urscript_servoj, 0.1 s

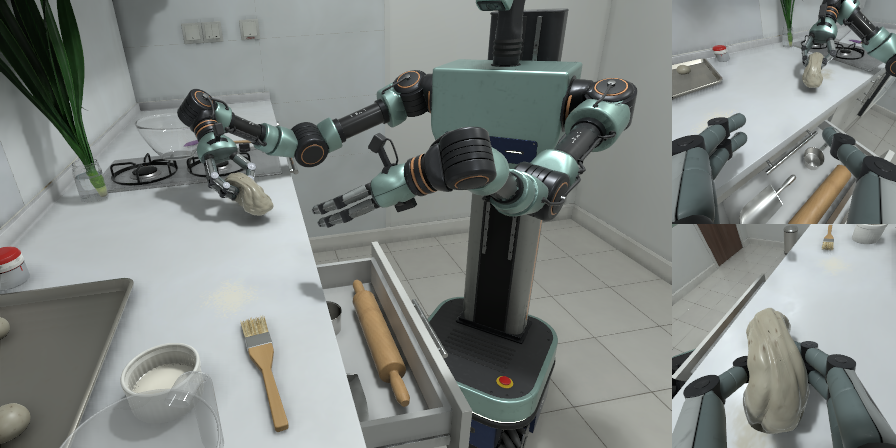R joints 56 41 61 -100 110 -155, 614 -397 337, 27 72 -64, 94 -35 0, 21, tips 0 -28 145, 12 8 146, -12 11 146. L joints 65 -12 57 -125 93 -149, 674 -78 390, 9 -89 -45, -100 -8 -5, 84, tips 0 51 145, 12 -50 147, -12 -49 147. Torso joints 514. Camera 1264 346 707, -73 -53 -44, -57 82 -5
servoj([0.9795, 0.7104, 1.0697, -1.7465, 1.9264, -2.7113]) # right
rq_move(213) # right
set_thumb([0.000, -0.028, 0.145]) # right
set_index([0.012, 0.008, 0.146]) # right
set_middle([-0.012, 0.011, 0.146]) # right
servoj([1.1360, -0.2049, 0.9904, -2.1833, 1.6268, -2.6010]) # left
rq_move(86) # left
set_thumb([0.000, 0.051, 0.145]) # left
set_index([0.012, -0.050, 0.147]) # left
set_middle([-0.012, -0.049, 0.147]) # left
set_torso([0.514])

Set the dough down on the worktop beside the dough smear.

servoj([0.9832, 0.7052, 1.0510, -1.7583, 1.9226, -2.7267]) # right
rq_move(243) # right
set_thumb([0.000, -0.022, 0.143]) # right
set_index([0.012, 0.001, 0.144]) # right
set_middle([-0.012, 0.005, 0.144]) # right
servoj([1.1350, -0.2047, 0.9925, -2.1830, 1.6275, -2.6005]) # left
rq_move(85) # left
set_middle([-0.012, -0.050, 0.147]) # left
